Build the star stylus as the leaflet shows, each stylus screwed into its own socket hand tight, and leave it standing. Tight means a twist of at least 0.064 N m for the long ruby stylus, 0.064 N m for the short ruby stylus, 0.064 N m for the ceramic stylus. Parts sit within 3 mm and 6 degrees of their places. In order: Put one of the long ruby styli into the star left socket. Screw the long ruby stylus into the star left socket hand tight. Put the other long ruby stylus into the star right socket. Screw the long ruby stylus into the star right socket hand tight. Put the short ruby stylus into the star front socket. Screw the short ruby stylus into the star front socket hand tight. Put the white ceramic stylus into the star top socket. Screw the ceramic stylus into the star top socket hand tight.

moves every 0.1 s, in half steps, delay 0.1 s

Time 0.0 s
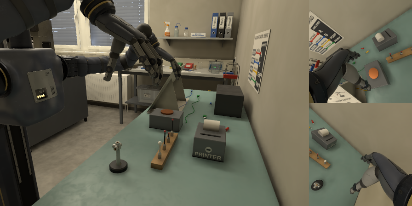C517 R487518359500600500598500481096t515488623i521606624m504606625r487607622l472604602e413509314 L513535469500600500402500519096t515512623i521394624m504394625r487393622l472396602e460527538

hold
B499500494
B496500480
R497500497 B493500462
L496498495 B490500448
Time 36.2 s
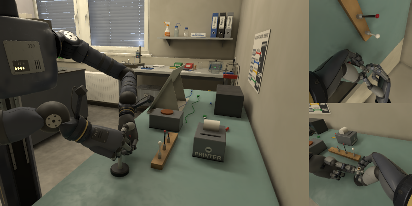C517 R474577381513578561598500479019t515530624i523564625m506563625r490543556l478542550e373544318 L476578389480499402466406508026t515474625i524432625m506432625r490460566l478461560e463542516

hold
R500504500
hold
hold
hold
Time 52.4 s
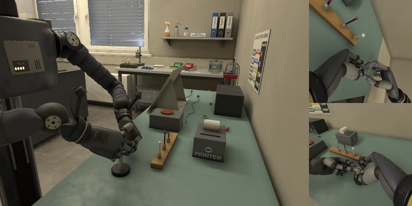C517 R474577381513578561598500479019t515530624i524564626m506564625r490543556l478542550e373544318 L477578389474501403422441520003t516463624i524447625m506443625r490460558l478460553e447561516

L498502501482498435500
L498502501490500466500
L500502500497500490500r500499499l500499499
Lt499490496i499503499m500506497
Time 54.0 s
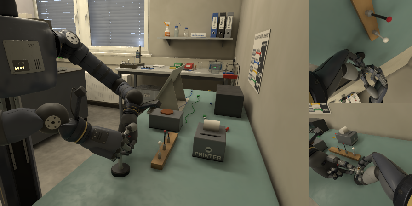C517 R474578381513578561598499480019t516530624i524564626m506563625r490543556l478542550e372543318 L477579389479500402501400499009t516466624i524443625m507440626r490459556l478458551e454557511

L502498499520502589500
L502498499515500563500m500506499
Lt500497500i499501500m500501499
L500498500498500492500t501491498i499504499m499504497r500499498l500499499
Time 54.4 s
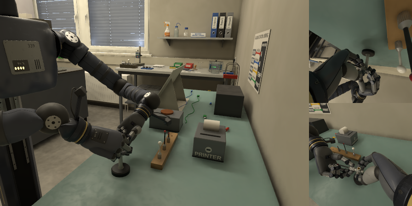C517 R474578380513578561598499480019t516530624i524564626m506563625r490543556l478542550e372543318 L477578389478500402556418487008t515466624i524442625m507444626r490460566l479461559e458556501

L500500500488500445500t501486495i498507498m499506496r500500497l501500497
L500502500479500409500t501490496m499506497l501500497
L498500501475502395500t500492497i499505498m500504498r500500497l501500497
L498500501473500391500t501491497i499505498m500504498r500500497
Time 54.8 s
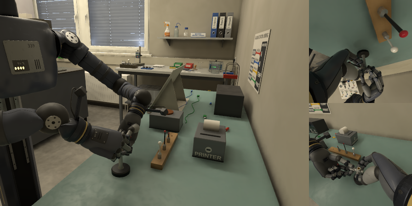C517 R474578381513578561598499479019t516530624i524564626m506563625r490543556l478542550e373543318 L477578389478501402512401497004t515463624i523443625m506445625r490460563l479461557e456556506

L500500500473500391500t501489496i499506498l500500498
L500500500473500391500t501488496m500505498r500500497l500500498
L500498500472500389500l500500498
L500498500473500394500r500499497l500499498
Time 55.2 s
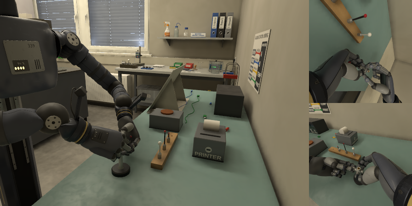C517 R474578381513578561598500479019t516530624i524564626m506563625r490543556l478542550e373543318 L476579389477501403435426515004t515463623i524443625m506444625r491460560l479461554e447561515

L498498501478498411500t500489496i499507497l500499498
L498500501483498436500t500492497i499505498m500504498
Lt500498499i500501499m500501499r500501501l500501501
L502498499500498509500t500501500i500499500m500499500l500501501
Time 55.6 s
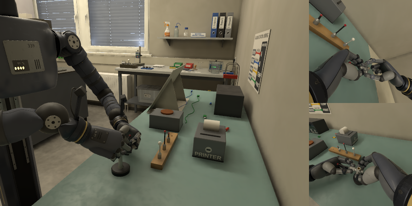C517 R474577381513578561598500480019t516530624i524564626m506563625r490543556l478542550e372543318 L476579389477501403405477522004t515463623i524443625m506444625r491459557l479460552e432571514

L503498498512498555500t500501500i500498500m500498500
L503498498521500591500m500499500e584446510
L503500501527500606500
L503502501529500610500
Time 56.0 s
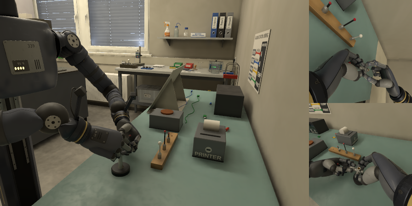C517 R474577381513578561598499480019t516530624i524564626m506563625r490543556l478542550e373544318 L477578389478500402427434517008t515465624i524441625m506442625r491460559l479461553e440566516

Rt500514495m499495498 L500502500528500611500t501499500
L500500500528502612500
L500500500528502612500m500501500
L502498499526502607500t500501500i500504500m500502500r499500507l500500507e532486447
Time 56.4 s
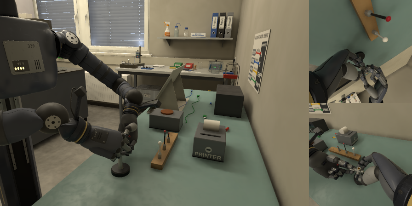C517 R474578381513578561598499480019t515530624i524564626m506564625r490543556l478542550e373544318 L477578389479500402501400499009t515465624i524441625m506441625r491460559l479461553e454556511

L502498499521502591500m500501500
L502498499517502566500
L500498500t500497500i499500500m500502499r500499502
L500498500498500492500t501492498i499502499m500505498r500499499l501500498
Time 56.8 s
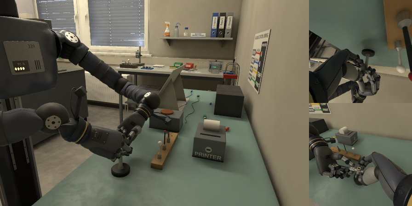C517 R474578380513578561598500479019t515530624i524564626m506564625r490543556l478542550e373544317 L477578389478501403556418486008t515466624i524443625m506442626r490460566l478461560e459555501

L498500501486500446500t501487496i498505498m500507497r500500497
L498500501478500411500t501488496r500500497
L499500503475500395500t500491497r500500497l501500497
L501500502473500391500t500490496m499506497r500500497
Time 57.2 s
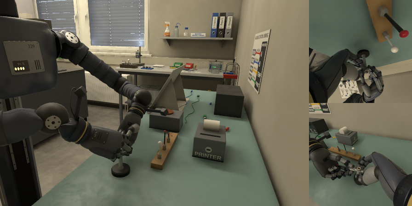C517 R474578381513578561598499480019t515530624i524564626m506564625r490543556l478542550e373544317 L477578389478501402513401496004t516463623i523443625m507443625r490460563l479461558e458555506

L501500502473500391500
L501500502474500393500t500489496r500500497l500500498
L498500501474500393500l500500498
L498500501473500394500
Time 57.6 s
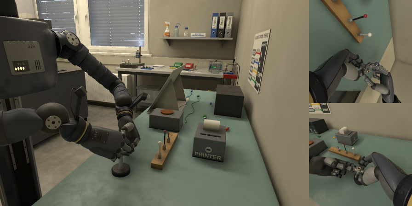C517 R474578381513578561598499479019t515530624i524564626m506564625r490543556l478542550e373544318 L477578389477501403436424514004t516463623i523443625m506444625r490460560l479461555e449559515

L498500501477500410500m500505498r500499498l500499498
L500500500483498432500
L500500500488498463500
L500500500496498489500t499492497i500504498m500504498r500499499l500499499
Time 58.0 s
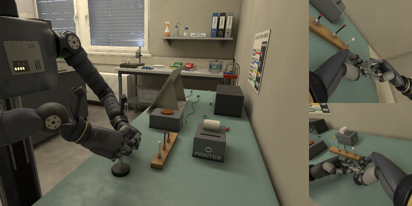C517 R474577381513578561598499480019t515530624i524564626m506564625r490543556l478542550e373544318 L476578389477501403405477522004t516463623i523443625m506444625r490459558l479460552e433571515

Lt499493498r500499499l500499499
Rt501513497i499493498m500494498 Lt499494498i500503499m500503499
Lr499499499l500499499
hold
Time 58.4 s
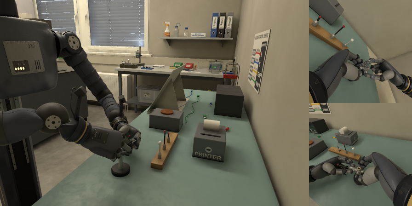C517 R474577381513578561598499479019t515530624i524564626m506564625r490543556l478542550e373544318 L476578389478501402404480521005t515463623i524443625m506443625r490458557l478459551e431572514

hold
L503498501
hold
hold
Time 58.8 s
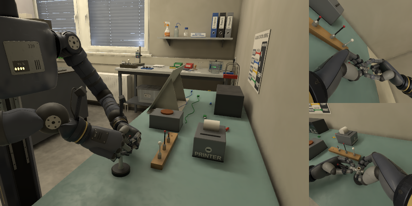C517 R474577381513578561598500479019t515530624i524564626m506564625r490543556l478542550e373544318 L476578389478501402405479521005t515463623i524444625m506443625r489458556l478458551e431572514

hold
L501500502501500506500t500497499i500501500m500502499
L503500501503500517500t501500500i500501500m500501500
L503498501510500551500t500501500i500499500m500499500
L503498501520500585500e583440513
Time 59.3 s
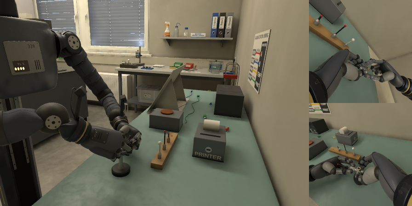C517 R474578381513578561598499479019t516530624i524564626m506564625r490543556l478542550e373544318 L477578389478500402406473521006t515464624i524444625m505443625r489458556l478458551e433571514

L500498500524500601500
L500500500527500606500
L500502500527502606500
L500500500527502606500
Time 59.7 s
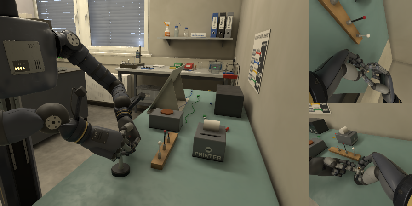C517 R474578381513578561598500479019t515530624i524564625m506564625r490543556l478542550e373544318 L477578389479499402447416512008t515465624i524443625m506441626r489458556l478458551e450558515

L500500500527502609500m500502499
L500498500525502610500t500502501i500501501m501501500r500502507l501503507
L499496498521502596500i500503501r501502510l501503509
L499498498516502574500i500504501
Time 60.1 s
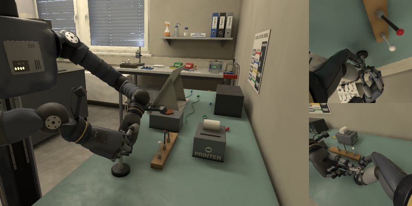C517 R474578381513578561598500480019t515530624i524564625m506564625r490543556l478542550e373544318 L477578390479500402526404494008t515465624i524443625m506441626r490459557l478459552e459553507

L499498498508502539500t501499500i499502499m500502499r500500504
L499498498500502504500t501493498i499503498m500505498r500499500l501500500
L498498501491500459500t501488496i498505497m499507497r500500497l500500497
L498500501482500418500t501486495i498507497m499509496l501500497e492492548
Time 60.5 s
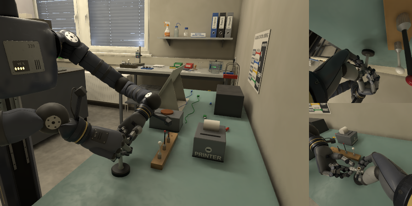C517 R474577380513578561598500480019t515530624i524564625m506564625r490543556l478542550e373544317 L477578389478500402555417488008t515465624i524444626m507440626r490460566l479461560e460554501

L498500501476500399500r500500497
L498500501474500393500t500490497m500507497r500500497l501499497
L498500501474500393500
L498498501474500396500r500500497e444544531
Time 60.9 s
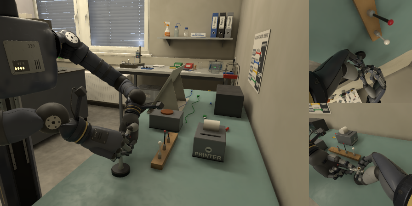C517 R474578381513578561598500480019t515530624i524564625m506564625r490543556l478542550e373544318 L477578389478500402488401502003t516463623i523445625m506443625r490460562l479461556e457553512

L498500501474500396500t500489496m500506497r500500497l500500498
L500500500474498393500
L500500500478498403500i499506498r500499497l500500498
L498502501481498421500
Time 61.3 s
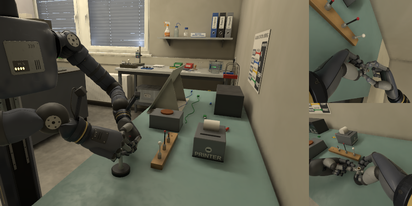C517 R474578381513578561598500479019t515530624i524564625m506564625r490543556l478542550e373544317 L477578389477500403421442518004t515463623i523445625m506442625r491460559l479460553e442564516

L498502501488498454500t500495499i500503499m500503499r499500500
L501502502496500489500t501500500i500499500m500499500r500501501l500500501
L503500501507500533500t500501500i500498500
L502498499517498575500m500499500
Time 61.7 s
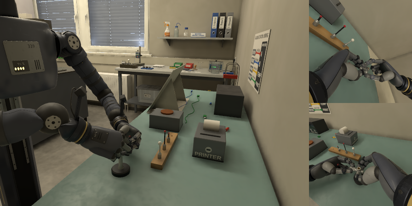C517 R474578381513578561598500479019t515530624i524564625m506564625r490543556l478542550e373544318 L476578389478500403405476522005t515464624i524445625m506442625r490460558l479460552e433571515

L502500499523498599500
L500502500527500606500
L500502500528502608500
L498502501528502611500
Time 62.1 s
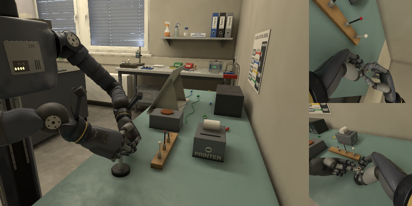C517 R474578381513578561598500479019t515530624i524564625m506564625r490543556l478542550e373544318 L477578389479500402440421513008t515465624i524444625m506440626r491460558l479460553e448560515

L498500501527502613500
L500498500527502613500
Ri499492497 L500498500524502601500t500502501i500503501r499500508l500501506
L497496499518502582500
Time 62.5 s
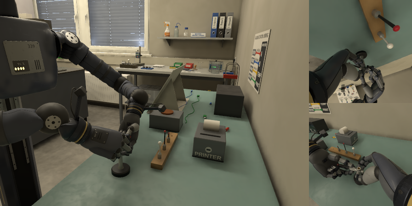C517 R474578381513578561598500479019t515530624i524564625m506564625r490543556l478542550e373544318 L477579389479500402520402496008t515465624i524444625m506440626r491460558l479460553e458554508

L497496499511502553500i500505500
L497498499504502516500t500497499i499502499m500503499
L497498499494502473500t501491498i499504498m500505498r500499498l501500499
L498498501483500429500t501486496i498506497m500507497r500500497l501500497
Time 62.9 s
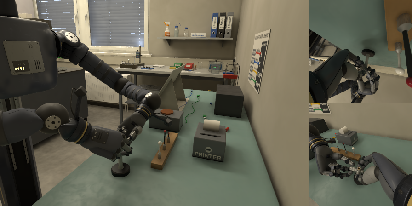C517 R474578380513578561598500480019t515530624i524563625m506564625r490543556l478542550e373544317 L477578389478500402556418487008t515466624i524446626m506440626r490460566l478461559e460554501

L498500501476500404500t501488496m500507497
L499500503474500393500t501488496i498508497m500507497r500500497l501499497e480498555
L498500501475500390500r500500497
L497498499474500393500l501499498e449536536
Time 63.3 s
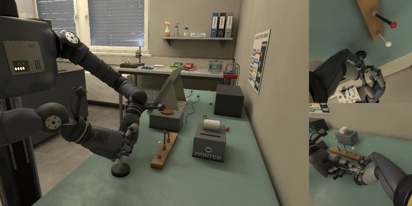C517 R474578381513578561598500480019t515530624i524564625m506564625r490543556l478542550e373544318 L477578389478500402494400501003t516462624i524446625m506442625r490460563l479461556e456554511

L498500501473500394500t500488496r500500497l500500498e425562521
L500500500473500391500
L498500501476498399500i499506498r500499497l500500498
L498502501479498418500
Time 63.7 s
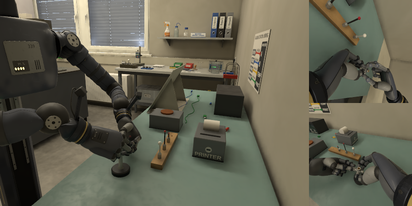C517 R474578381513578561598500479019t515530624i524564625m506564625r490543556l478542550e373544317 L477578389477500403423438518003t515463624i523447625m506442625r490460559l479460554e443564516

L498502501487498443500
L500502500494498473500r500499499l500499499
Lt500490497i499504499m499506498r500499499
Lt500492498i499503499m499505499l500499499
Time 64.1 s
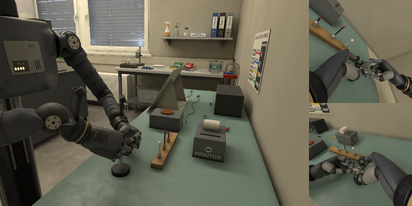C517 R474578381513578561598500479019t515530624i524564625m506564625r490543556l478542550e373544318 L476578389478501402404480521002t515463624i524448625m506442625r490459557l479460552e431572514

Lt500492497m500505498r500499499l500499499
L500502500500500504500t500495498i499501499m500502499
L499500498502500508500t500499500i500501500m500500499r500500501l500500501
L501498497508500530500t500501500i500499500m500499500r500501501l500501501
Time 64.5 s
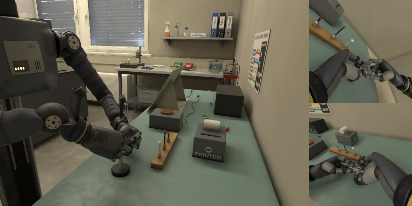C517 R474578381513578561598500479019t515530624i524564625m506564625r490543556l478542550e373544318 L477578389478500402405479521003t515463624i524448625m506442625r490458556l478458551e431572514

L501498497517500566500t500502500i500498500m500497500
L501500497523500595500i500497500
L500500500526500607500e588434497
L500500500528500611500m500501500
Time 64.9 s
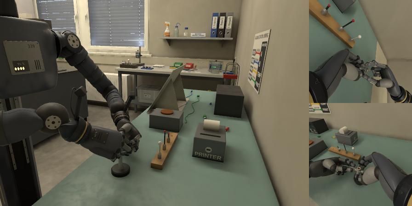C517 R474578381513578561598500479019t515530624i524563625m506564625r490543556l478542550e373544318 L477578389479500402424437517008t515465624i524446625m506439625r490459557l478459552e442565515

L501500502528500611500
L500500500528502611500i500498500r500500501l501500501
L500498500526502612500t500499500
L499496498523502602500t500496500i500501500m500505500r500501509l501502508
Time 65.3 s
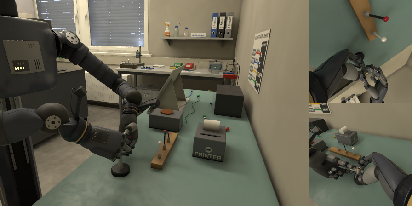C517 R474578381513578561598500479019t515530624i524563625m506564625r490543556l478542550e373544318 L477579389479501402497400500009t515466624i524444625m506440625r490459558l478459552e455556510

L501496497519500583500i500501500
L502496499512500555500m500505500
L502498499504502519500i499502499m500502499l500500501
L499498498494502476500t501493498i498505498m500504497r500499498l500499498
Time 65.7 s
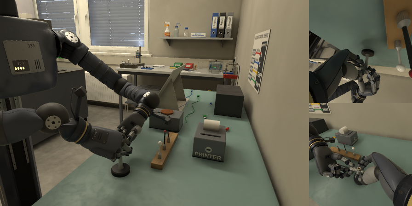C517 R474578380513578561598500480019t515530624i524563625m506564625r490543556l478542550e373543318 L477578389479501402556418487006t515464624i525443626m506442626r490460566l479461560e459555500

L499500498485500433500t502488496i498508497m500506496r500500497l501500497
L498500501479500404500t502487495i498508497l501500497
L499500503474500393500t501488495r500500497l501500497
L501500502473500391500r500500497
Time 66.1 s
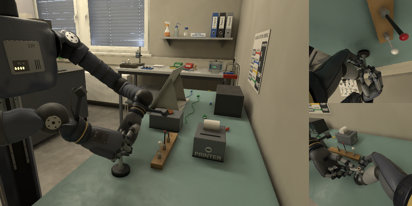C517 R474578380513578561598500479019t515530624i524564625m506563625r490543556l478542550e373543318 L477578389478501402516401495004t516462624i524444625m506444625r490460564l479461557e457555507

L500500500472500389500l500500498
L500498500472500389500r500500497l500500498
L500498500472500389500
L500498500476500399500r500500497l500499498
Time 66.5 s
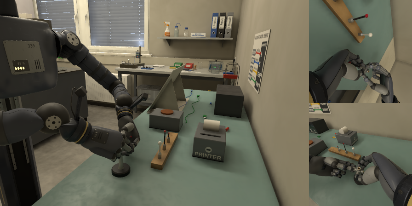C517 R474578381513578561598500479019t516530624i524564625m506563625r490543556l478542550e373544318 L477578389478501403438423514004t516462623i524444625m506444625r491460561l479461554e447561515

L498498501481500417500
L498500501487498448500t500493498i499504499m500503499r500500499l500500499
L500500500495498482500t500499500i500501500m500501500r500500501l500501501
L502500499504498523500t500501500i500499500m500499500
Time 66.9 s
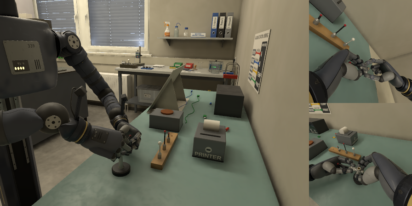C517 R474577381513578561598500479019t516530624i524564625m506563625r490543556l478542550e373543318 L476578389478501403405476521004t515463623i524444625m506444625r491460558l479460552e432571514

L503498498515498567500t500501500i500499500m500498500e564458512
L502498499523500595500
L503500501526500604500i500499500
L501502502527500609500
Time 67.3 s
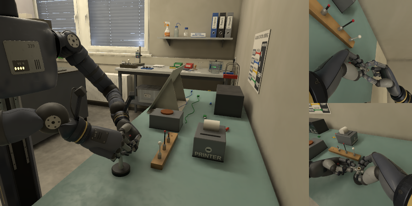C517 R474577381513578561598500479019t516530624i524564625m506563625r490543556l478542550e373544318 L477578389478500402423438517008t515465624i524443625m506441625r491460559l479461554e443564516

L498502501528500611500m500501499
L500500500528502611500t501499499m500502499
L500500500528502611500
L500498500525502605500t500501500i500505500m500499500r499500507l500500506
